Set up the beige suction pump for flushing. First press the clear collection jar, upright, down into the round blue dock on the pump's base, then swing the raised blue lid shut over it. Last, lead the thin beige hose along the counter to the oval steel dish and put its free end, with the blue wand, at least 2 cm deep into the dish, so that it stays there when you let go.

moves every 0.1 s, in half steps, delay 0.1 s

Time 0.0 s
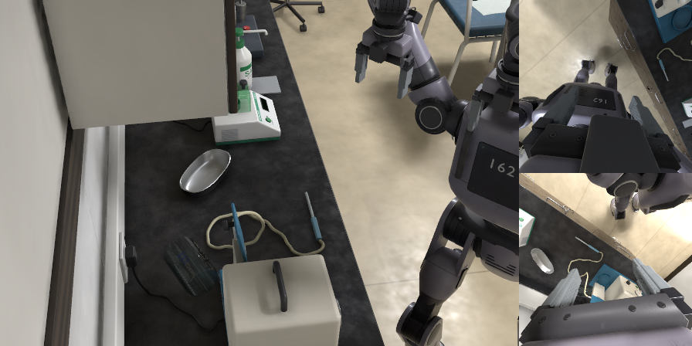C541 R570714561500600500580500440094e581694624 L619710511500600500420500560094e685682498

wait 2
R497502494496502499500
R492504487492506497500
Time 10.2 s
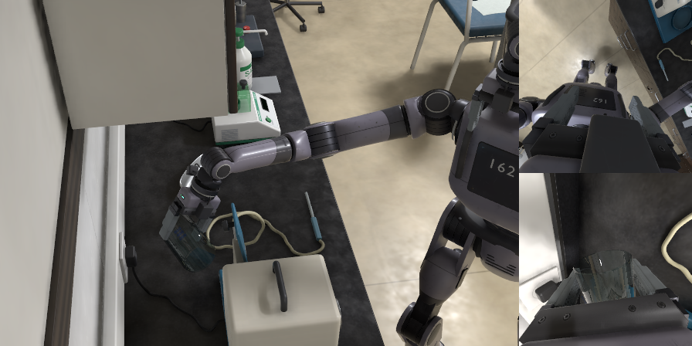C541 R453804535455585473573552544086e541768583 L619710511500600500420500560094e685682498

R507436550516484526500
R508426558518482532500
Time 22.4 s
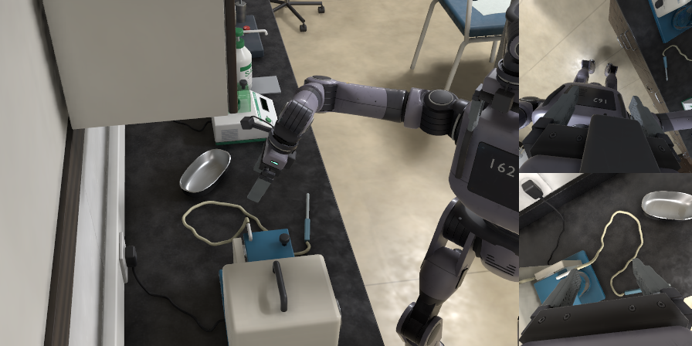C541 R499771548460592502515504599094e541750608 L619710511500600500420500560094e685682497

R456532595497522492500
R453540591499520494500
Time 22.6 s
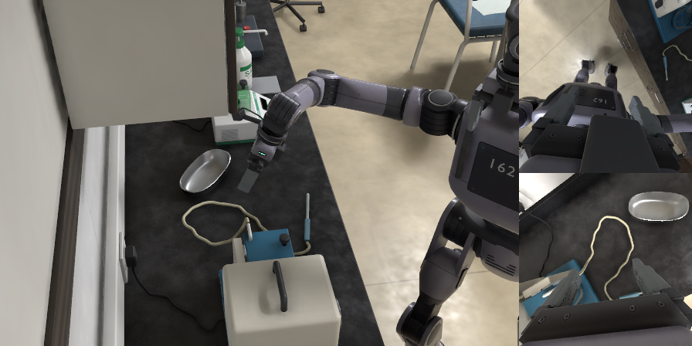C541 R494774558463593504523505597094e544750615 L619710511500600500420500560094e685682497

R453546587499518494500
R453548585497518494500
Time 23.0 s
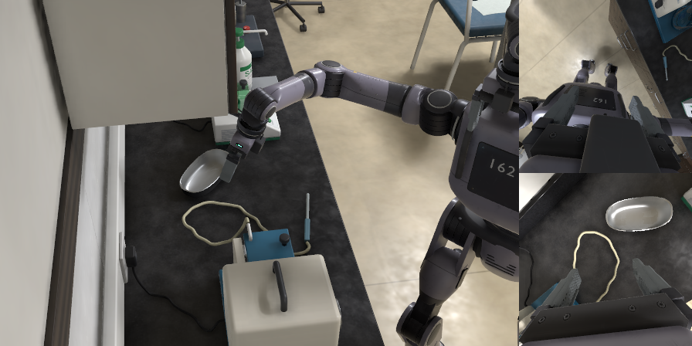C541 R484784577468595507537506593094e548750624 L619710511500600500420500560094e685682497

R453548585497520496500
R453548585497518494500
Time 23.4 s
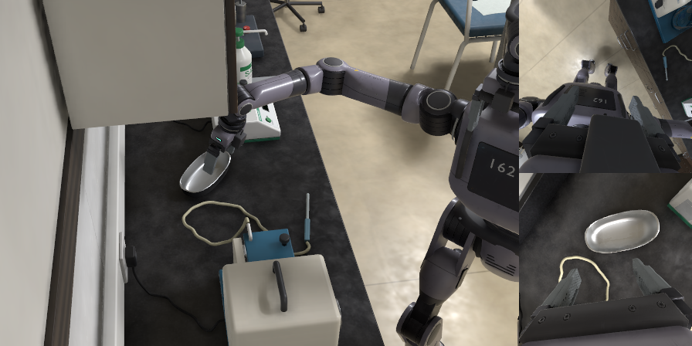C541 R474795596474596509550505586094e550749627 L619710511500600500420500560094e685682497

R454546581497518496500
R464536563498514498500
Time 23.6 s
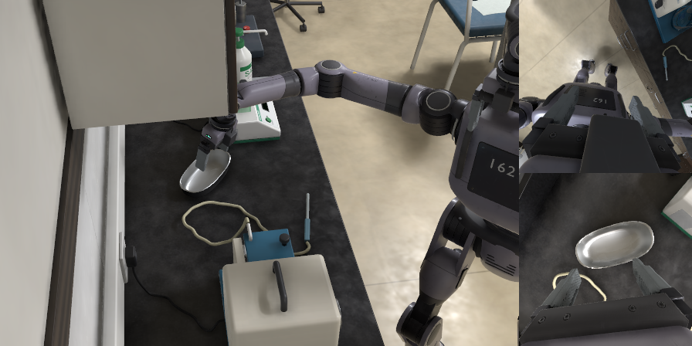C541 R469800605477597510556505583094e549750626 L619710511500600500420500560094e685682497

R476526546500510498500
R487514522500506498500
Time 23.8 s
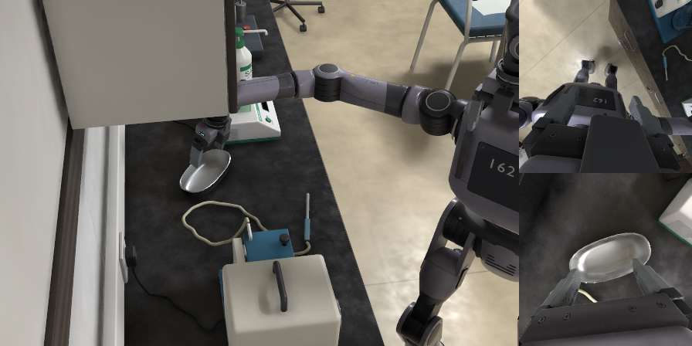C541 R465804612478597510560505580094e548752623 L619710511500600500420500560094e685682497

hold
hold
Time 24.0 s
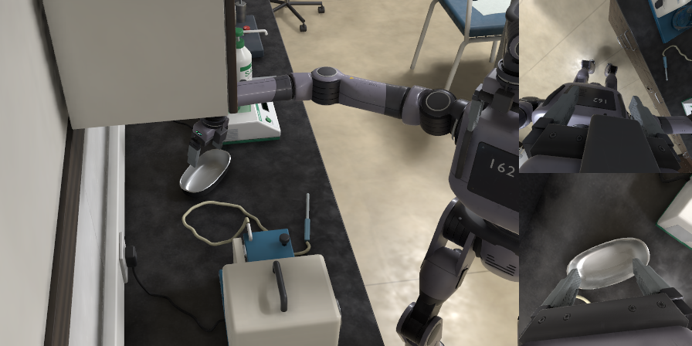C541 R464805613479597511562505578094e547753621 L619710511500600500420500560094e685682497

hold
hold
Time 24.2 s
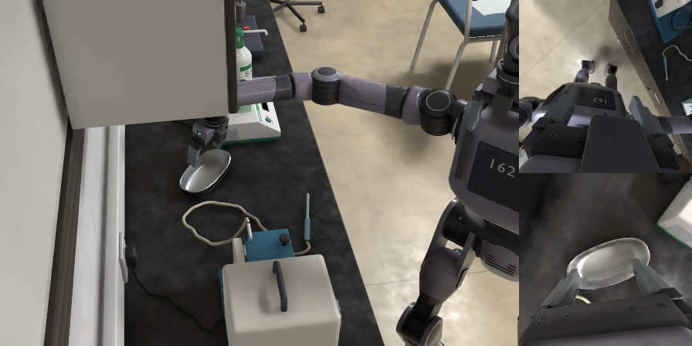C541 R464805613479597511562505579094e546753621 L619710511500600500420500560094e685682498

R499526496
R499550494500502498500
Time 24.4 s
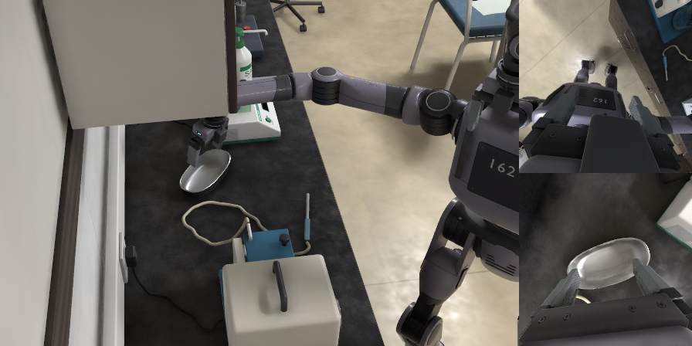C541 R464805613479597511562505579094e546753621 L619710511500600500420500560094e685682497

R499560494
R499558494498502498500
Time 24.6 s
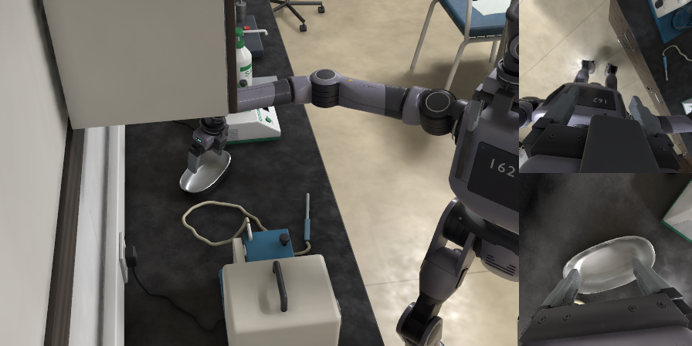C541 R464812612480597511562504578094e546754620 L619710511500600500420500560094e685682497

R502552498498504498500
R502542498498508498500
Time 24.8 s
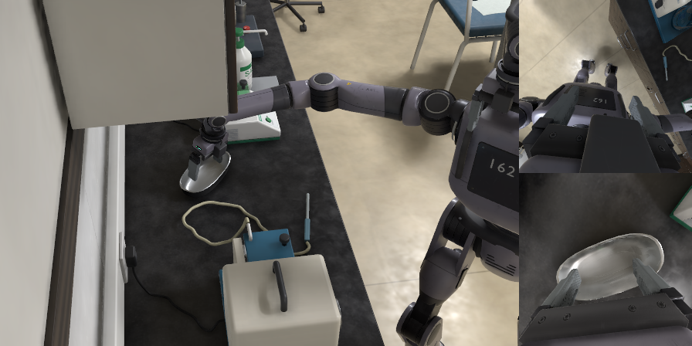C541 R464818612480598510563505577094e545756618 L619710511500600500420500560094e685682497

R502522500496520499500
R504506499494534497500
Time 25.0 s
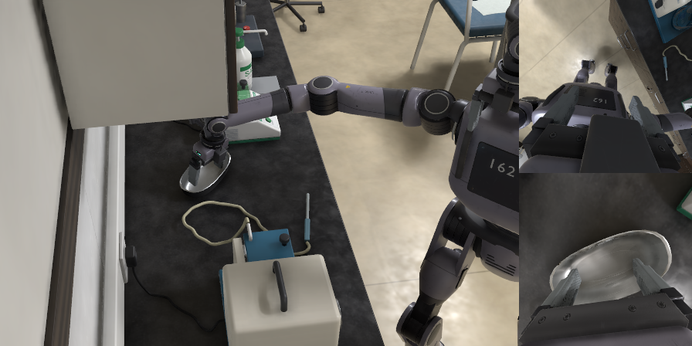C541 R464822612482598510566505575094e545758617 L619710511500600500420500560094e685682497

R506500499491542495500
R508500497491544495500
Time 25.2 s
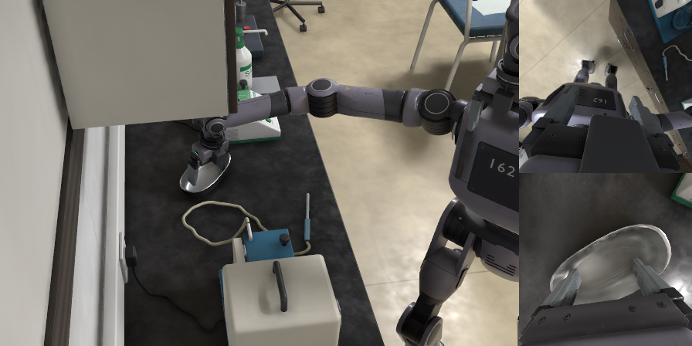C541 R465822612484598510577506564094e544758615 L619710511500600500420500560094e685682497

R508500499492546497500
R510500499494546499500
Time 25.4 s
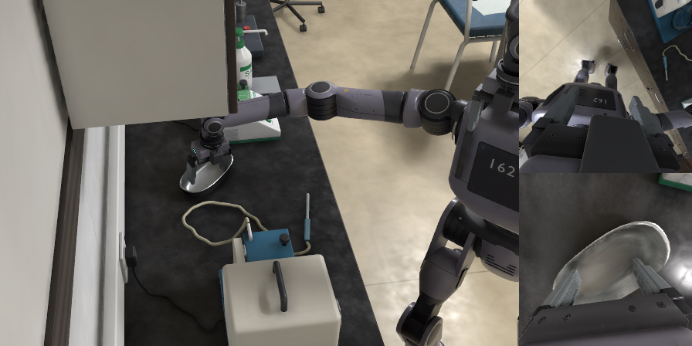C541 R465822612488599508586506550094e544759613 L619710511500600500420500560094e685682497

R510500499494544501500
R510500499492544501500
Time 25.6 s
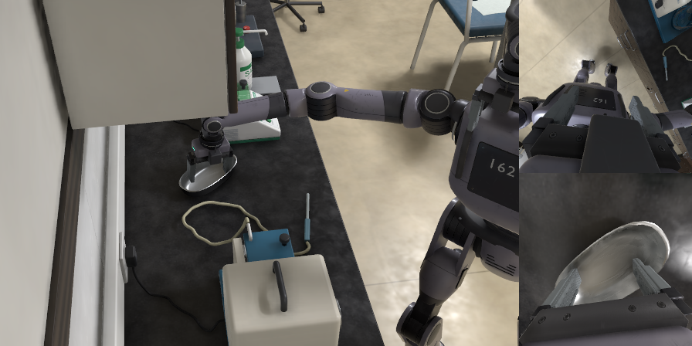C541 R466822611489599508594507534094e543759613 L619710511500600500420500560094e685682497

R508500499490544503500
R508500499491544505500
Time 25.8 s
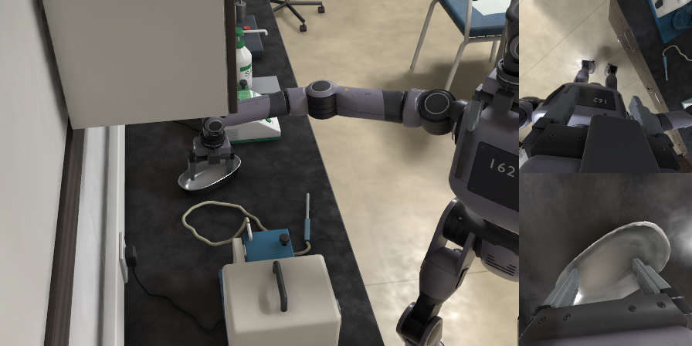C541 R468822611490599506599509514094e544759615 L619710511500600500420500560094e685682497

R506500499490544503500
R504502499490544503500
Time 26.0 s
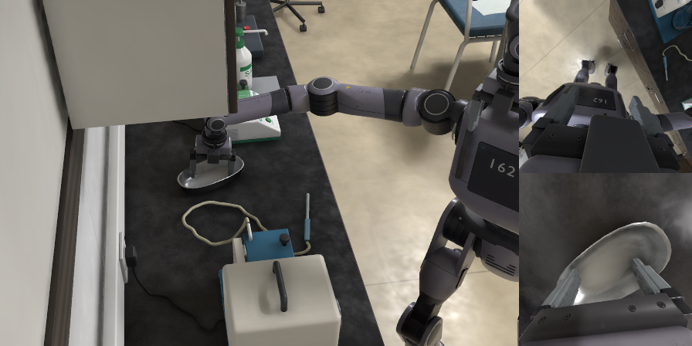C541 R468822611489599505599511501094e545758617 L619710511500600500420500560094e685682497

R504502497488544504500
R502502500488544502500
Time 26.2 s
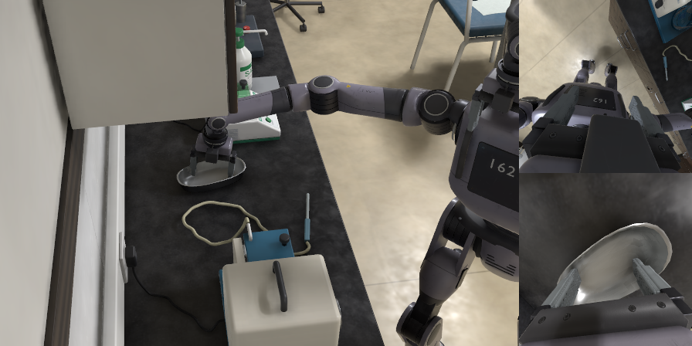C541 R469822611489599503598511484094e545758618 L619710511500600500420500560094e685682497

R500502500488544502500
R500502500490544499500
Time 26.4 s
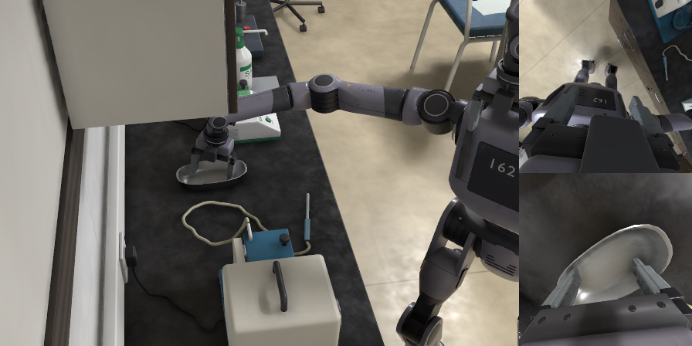C541 R469822611489599500594511468093e546757619 L619710511500600500420500560094e685682497

R500500500492544499500
R500500500492544499500
